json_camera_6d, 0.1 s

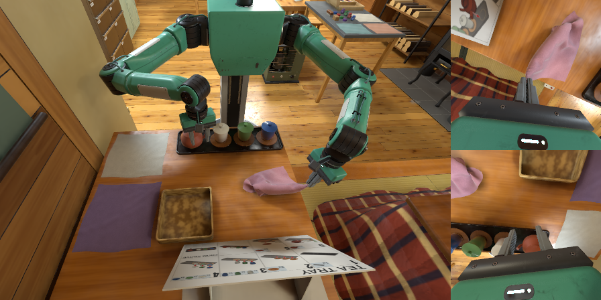R -93 -38 745, -2 64 77, -94 25 -24, 43. L 297 113 705, -16 66 73, -35 -73 59, 2. Base. Camera 725, 2 -65 -76
{"right": {"position": [-0.093, -0.038, 0.745], "rotation": [0.346, 0.726, -0.594, -0.938, 0.252, -0.238], "gripper": 0.043}, "left": {"position": [0.297, 0.113, 0.705], "rotation": [-0.923, 0.158, -0.350, -0.347, -0.731, 0.587], "gripper": 0.002}, "base": [0.000, 0.000, 0.000]}

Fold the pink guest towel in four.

{"right": {"position": [-0.048, -0.037, 0.744], "rotation": [0.231, 0.746, -0.625, -0.973, 0.165, -0.162], "gripper": 0.043}, "left": {"position": [0.299, 0.114, 0.706], "rotation": [-0.932, 0.106, -0.348, -0.306, -0.745, 0.592], "gripper": 0.004}, "base": [0.000, 0.000, 0.000]}
